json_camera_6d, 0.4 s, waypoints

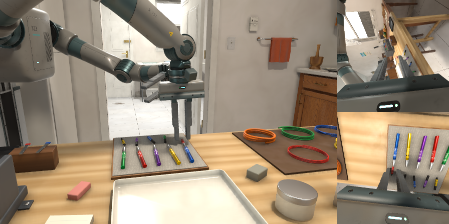R 43 71 714, 5 96 27, -99 8 -11, 23. L -77 -67 841, -55 46 -70, 15 87 46, 42. Camera 296, 0 -96 -27
{"right": {"position": [0.043, 0.071, 0.714], "rotation": [0.131, 0.265, -0.955, -0.990, 0.082, -0.113], "gripper": 0.023}, "left": {"position": [-0.077, -0.067, 0.841], "rotation": [-0.824, -0.152, 0.546, 0.145, 0.874, 0.463], "gripper": 0.042}}

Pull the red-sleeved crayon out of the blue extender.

{"right": {"position": [0.045, 0.085, 0.718], "rotation": [0.130, 0.264, -0.956, -0.990, 0.083, -0.112], "gripper": 0.023}, "left": {"position": [-0.076, -0.068, 0.842], "rotation": [-0.825, -0.151, 0.544, 0.143, 0.876, 0.460], "gripper": 0.042}}
